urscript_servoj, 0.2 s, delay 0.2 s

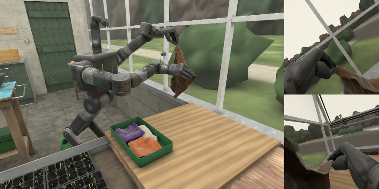R joints 86 16 -83 95 1 -79 135, 642 34 1124, 76 47 -45, 65 -63 43, 0, tips 15 39 125, 21 51 126, 4 49 126, -12 47 122, -28 49 109. L joints 129 21 -93 98 48 -115 93, 532 140 1296, 52 36 -78, -60 -49 -63, 0, tips 15 -34 124, 22 -48 125, 4 -46 125, -12 -47 122, -28 -49 109. Torso joints 283. Base. Camera 747 -994 1379, -36 86 -36, 93 37 -4
servoj([1.5080, 0.2713, -1.4498, 1.6517, 0.0240, -1.3872, 2.3569]) # right
rq_move(255) # right
set_thumb([0.015, 0.039, 0.125]) # right
set_index([0.021, 0.051, 0.126]) # right
set_middle([0.004, 0.049, 0.126]) # right
set_ring([-0.012, 0.047, 0.122]) # right
set_little([-0.028, 0.049, 0.109]) # right
servoj([2.2434, 0.3670, -1.6193, 1.7183, 0.8292, -2.0114, 1.6277]) # left
rq_move(255) # left
set_thumb([0.015, -0.034, 0.124]) # left
set_index([0.022, -0.048, 0.125]) # left
set_middle([0.004, -0.046, 0.125]) # left
set_ring([-0.012, -0.047, 0.122]) # left
set_little([-0.028, -0.049, 0.109]) # left
set_torso([0.283])
set_base([0.000, 0.000, 0.0000])

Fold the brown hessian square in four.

servoj([1.5571, 0.3370, -1.4819, 1.6833, 0.0806, -1.2595, 2.2312]) # right
set_thumb([0.017, 0.059, 0.118]) # right
set_index([0.020, 0.038, 0.121]) # right
set_middle([0.004, 0.042, 0.123]) # right
set_ring([-0.012, 0.048, 0.122]) # right
set_little([-0.027, 0.050, 0.109]) # right
servoj([2.2807, 0.4135, -1.6639, 1.8264, 0.9064, -2.0115, 1.7185]) # left
set_thumb([0.017, -0.050, 0.118]) # left
set_index([0.020, -0.038, 0.120]) # left
set_middle([0.005, -0.043, 0.123]) # left
set_ring([-0.012, -0.048, 0.122]) # left
set_little([-0.028, -0.050, 0.109]) # left
